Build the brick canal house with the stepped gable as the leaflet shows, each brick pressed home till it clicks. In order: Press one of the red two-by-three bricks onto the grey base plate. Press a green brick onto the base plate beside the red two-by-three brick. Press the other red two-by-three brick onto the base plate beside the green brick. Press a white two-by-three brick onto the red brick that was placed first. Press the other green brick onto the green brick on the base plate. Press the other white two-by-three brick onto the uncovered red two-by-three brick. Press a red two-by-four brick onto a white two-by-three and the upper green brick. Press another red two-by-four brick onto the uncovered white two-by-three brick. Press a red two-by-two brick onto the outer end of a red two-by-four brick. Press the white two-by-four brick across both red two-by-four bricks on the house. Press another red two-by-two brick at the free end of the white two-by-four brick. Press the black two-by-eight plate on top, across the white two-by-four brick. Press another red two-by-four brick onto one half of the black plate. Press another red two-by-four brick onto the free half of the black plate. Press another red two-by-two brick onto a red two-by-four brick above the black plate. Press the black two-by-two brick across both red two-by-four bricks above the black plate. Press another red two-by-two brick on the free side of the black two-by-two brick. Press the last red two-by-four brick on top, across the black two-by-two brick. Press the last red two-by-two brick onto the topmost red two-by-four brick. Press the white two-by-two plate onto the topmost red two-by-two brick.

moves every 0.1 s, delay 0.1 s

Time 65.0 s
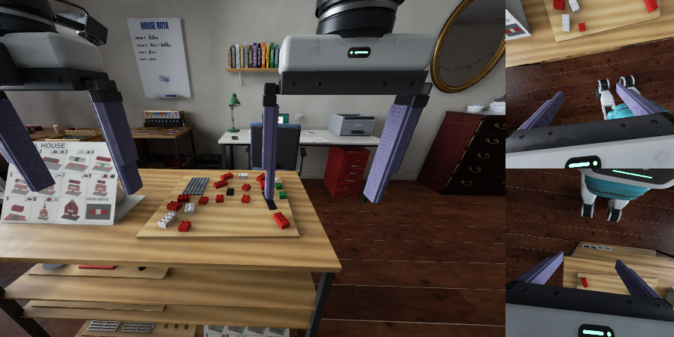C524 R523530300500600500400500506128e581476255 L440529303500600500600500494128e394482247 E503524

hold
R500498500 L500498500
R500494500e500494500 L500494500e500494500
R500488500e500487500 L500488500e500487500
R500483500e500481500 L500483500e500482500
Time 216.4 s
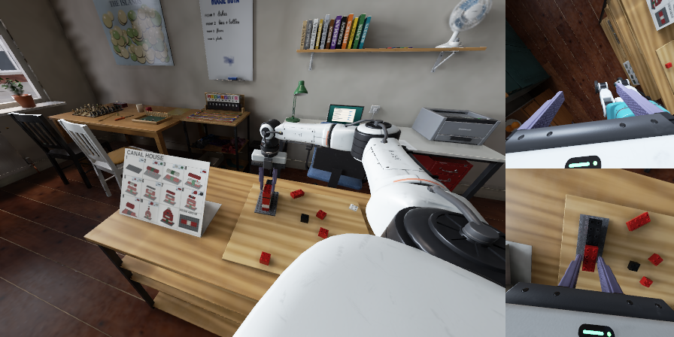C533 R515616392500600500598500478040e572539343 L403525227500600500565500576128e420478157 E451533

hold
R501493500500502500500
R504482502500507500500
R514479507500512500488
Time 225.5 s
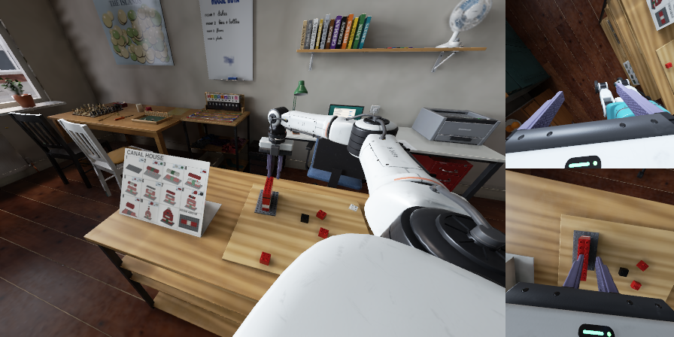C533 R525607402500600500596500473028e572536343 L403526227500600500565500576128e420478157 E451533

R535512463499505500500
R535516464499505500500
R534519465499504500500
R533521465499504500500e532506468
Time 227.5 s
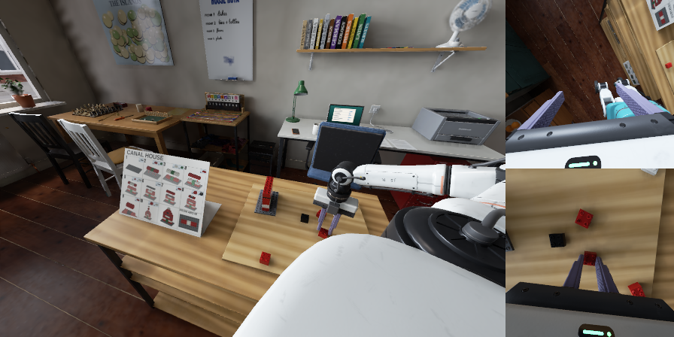C533 R569638355500600500587500450028e614540303 L403525227500600500565500576128e420478157 E451533

R500502500
R500502500500500500471
hold
R500503500
hold
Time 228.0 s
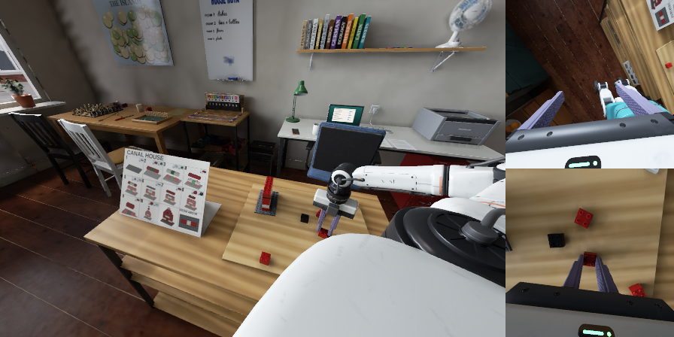C533 R569638356500600500587500450028e614540303 L403526227500600500565500576128e420478157 E451533

hold
hold
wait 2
R494492504500498500500
R487480509500497500500
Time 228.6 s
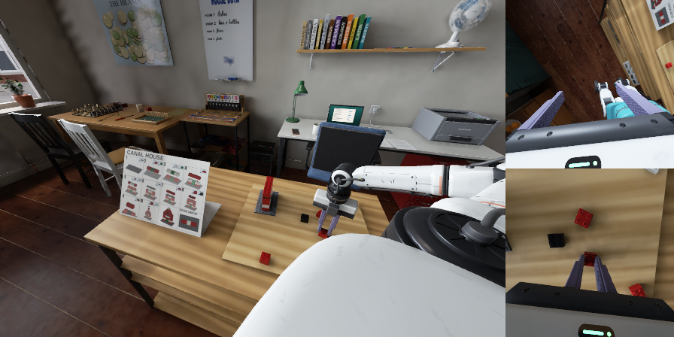C533 R569638356500600500587500450024e613540304 L403526227500600500565500576128e420478157 E451533

R475473517500495500500e491501518
R465472524500494500500e485504528
R461472528500494500500
R460473528500494500500
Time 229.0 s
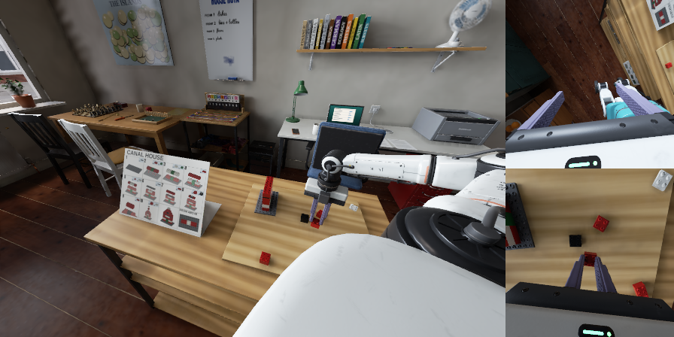C533 R559628362500600500590500456024e610541310 L403525227500600500565500576128e420478157 E451533

R460474528500494500500
R460475528500494500500
R459476528501494500500
R459476528501494500500
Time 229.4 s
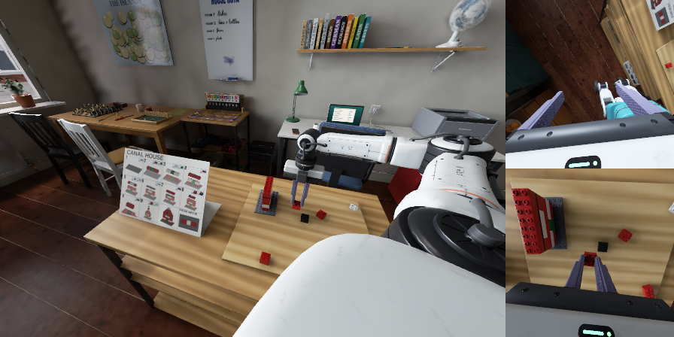C533 R539615376500600499594500466024e594539329 L403525227500600500565500576128e420478157 E451533

R459477529500494500500
R460479528500494500500
R464483525501494500500e462492521
R470490521501494500500e467491515
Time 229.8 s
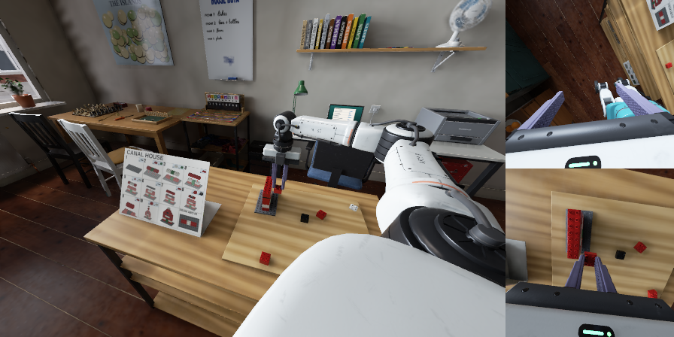C533 R522605388500600499597500474024e577536341 L403525227500600500565500576128e420478157 E451533

R483503512
R495514504
R501512501
hold
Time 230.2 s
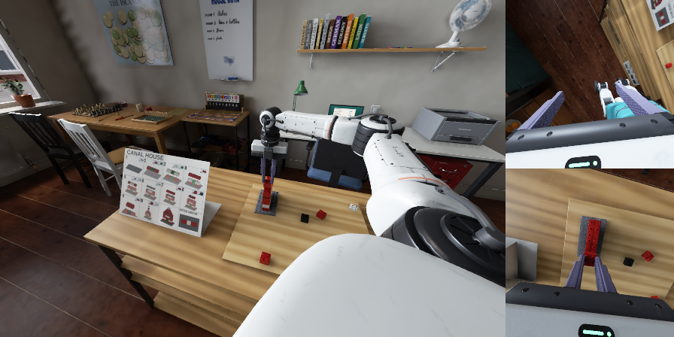C533 R515607392500600500598499478024e572536343 L403525227500600500565500576128e420478157 E451533

hold
hold
R500501500
R500502500
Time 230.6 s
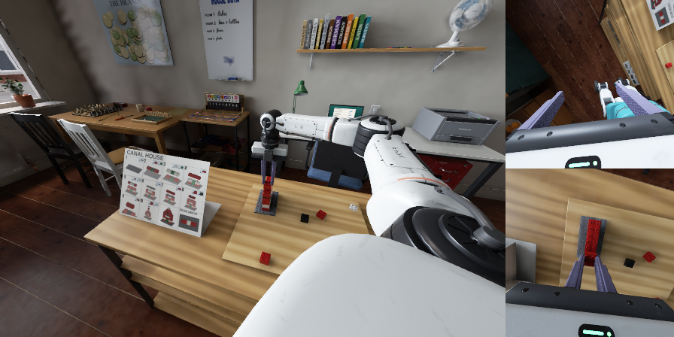C533 R516608393500600500598500478024e572536343 L403525227500600500565500576128e420478157 E451533

R500504500
R499504500
R500503500
R500503500
